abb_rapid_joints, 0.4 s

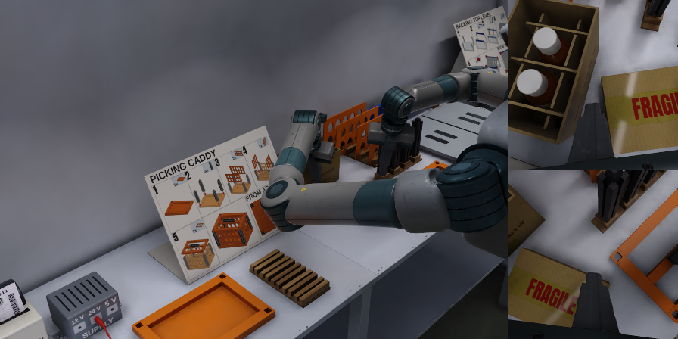R joints 73 46 -80 129 -114 103 138, 516 -242 109, 19 -16 -97, -84 -53 -8, 0. L joints 66 9 -69 80 -113 77 -8, 672 -119 77, 12 -40 -91, -95 -31 1, 0. Torso joints 760. Base. Camera -241 1135 985, 60 -63 -49, -74 -67 -3
T_ROB_R: MoveAbsJ [73.0,45.8,-80.1,128.7,-113.5,103.0,137.6], vmax, fine, tool0;
T_ROB_R: g_MoveTo 0.0;
T_ROB_L: MoveAbsJ [65.9,8.5,-68.5,80.2,-113.3,77.3,-7.5], vmax, fine, tool0;
T_ROB_L: g_MoveTo 0.0;
Set_torso [759.6];
Set_base [0.0,0.0,0.0];

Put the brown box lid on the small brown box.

T_ROB_R: MoveAbsJ [68.2,41.6,-79.9,133.2,-107.7,104.0,160.4], vmax, fine, tool0;
T_ROB_L: MoveAbsJ [65.6,8.5,-68.7,80.0,-113.7,76.8,-7.6], vmax, fine, tool0;
T_ROB_L: g_MoveTo 0.3;
